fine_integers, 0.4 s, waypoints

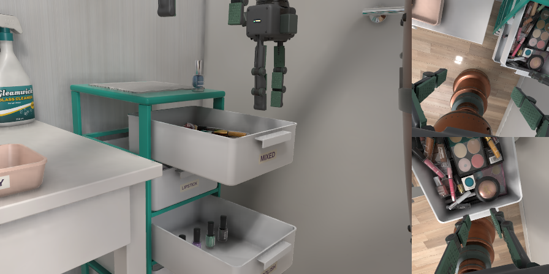R 534 -212 866, -4 -2 -100, -2 -100 2, 48. L 510 18 1001, 0 0 -100, 0 -100 0, 138. Camera 128 429 956, 65 -72 -23, -74 -68 3
53426,-21208,86607,31222,-373,-549,4790,51014,1816,100149,-31413,7,27,13800

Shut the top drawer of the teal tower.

47930,-21022,81318,31276,7,-3217,4791,51008,1804,100180,-31418,0,17,13799
